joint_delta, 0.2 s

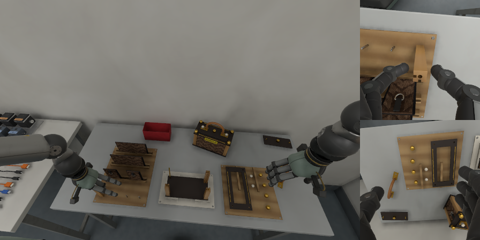R joints 117 69 -130 127 -72 -2 55, 392 -346 270, 1 1 -100, 0 100 1, 108, tips 0 -64 145, 23 62 147, 0 62 147, -23 62 147. L joints 80 72 -122 112 -51 -17 35, 355 398 96, 0 0 -100, 0 100 0, 31, tips 0 25 145, 23 -101 131, 0 -24 146, -23 -102 129. Torso joints 930. Base. Camera 132 7 830, 66 6 -75, 9 -100 0

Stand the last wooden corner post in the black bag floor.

R500500500500500500500501t500500500i500500500m500500500r500500500 L500500500500500500500491t500496500i500498498m500505500r500500500 B500500500
